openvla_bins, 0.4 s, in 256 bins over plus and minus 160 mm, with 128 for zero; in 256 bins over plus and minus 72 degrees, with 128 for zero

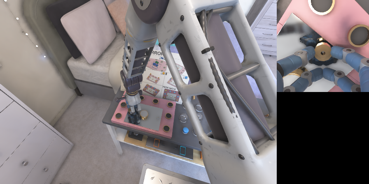R -30 95 729, 0 64 77, -42 -70 58, 21, tips 19 -18 146, 18 19 146, -18 5 142, -18 -6 142. Base. Camera 672, 0 -64 -76

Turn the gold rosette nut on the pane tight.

127 137 120 128 184 195 12 128 128 128 128 128 128 128 128 128 128 128 128 128 128 128
